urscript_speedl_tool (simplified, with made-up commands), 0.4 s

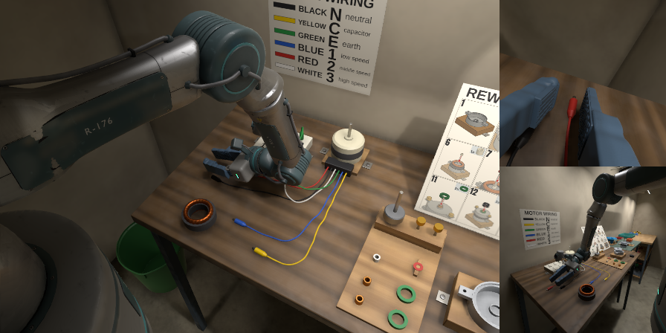R -147 694 714, -78 34 53, 55 -6 84, 28. Camera 1557, -6 72 69, 100 8 0

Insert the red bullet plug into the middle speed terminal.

speedl(in_tool([-0.012, 0.002, 0.016, 0.03, -0.02, -0.03]), a=5)
rq_move(211)
